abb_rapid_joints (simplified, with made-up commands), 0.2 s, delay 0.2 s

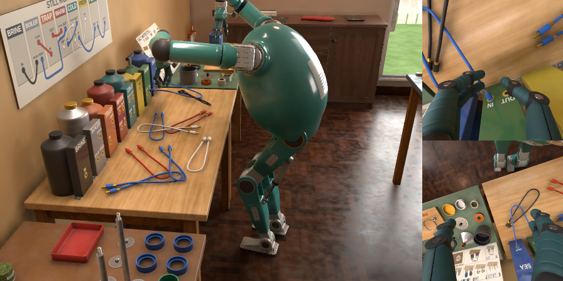R joints 113 72 -40 128 125 -111 2, 327 -177 300, 0 0 -100, 0 100 0, 126, tips 0 -75 146, 12 74 147, -12 74 147. L joints 113 53 -79 96 92 -85 -33, 537 95 111, 8 1 -100, 20 98 3, 27, tips 0 23 145, 12 -21 147, -12 -21 147. Torso joints 401. Base. Camera -459 1879 821, 34 -82 -45, -93 -37 -2
T_ROB_R: MoveAbsJ [113.3,72.5,-40.0,127.6,125.3,-111.5,1.5], v10, fine, tool0;
T_ROB_R: g_MoveTo 126.1;
T_ROB_R: Set_thumb [0.0,-74.9,145.6];
T_ROB_R: Set_index [11.5,73.6,146.7];
T_ROB_R: Set_middle [-11.5,73.6,146.7];
T_ROB_L: MoveAbsJ [112.7,52.6,-79.0,96.0,91.8,-84.7,-33.4], v10, fine, tool0;
T_ROB_L: g_MoveTo 26.9;
T_ROB_L: Set_thumb [0.0,22.6,145.4];
T_ROB_L: Set_index [11.5,-21.2,146.8];
T_ROB_L: Set_middle [-11.5,-21.4,146.7];
Set_torso [400.6];
Set_base [0.0,0.0,0.0];

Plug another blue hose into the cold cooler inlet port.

T_ROB_R: MoveAbsJ [113.5,72.4,-40.0,127.6,125.3,-111.6,1.6], v10, fine, tool0;
T_ROB_L: MoveAbsJ [105.0,67.7,-76.9,106.5,90.8,-81.2,-77.0], v400, fine, tool0;
T_ROB_L: g_MoveTo 26.6;
T_ROB_L: Set_thumb [0.0,22.5,145.3];
T_ROB_L: Set_index [11.5,-22.0,146.5];
T_ROB_L: Set_middle [-11.5,-21.7,146.8];
